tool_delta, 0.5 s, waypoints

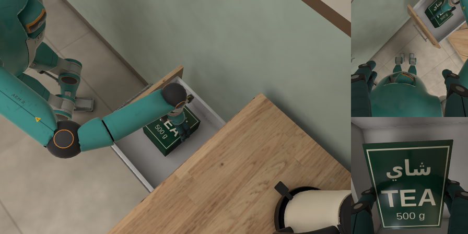R 45 886 331, 3 100 3, 68 0 -74, 122, tips 0 -70 147, 12 69 147, -12 69 147. L -227 430 559, 0 100 0, -4 0 -100, 126, tips 0 75 145, 12 -74 147, -12 -74 147. Camera 1608, 6 93 37, 100 -6 0

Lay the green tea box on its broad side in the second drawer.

R499500521500500500485t500536505i500469505m500469505 L499500500500500500500
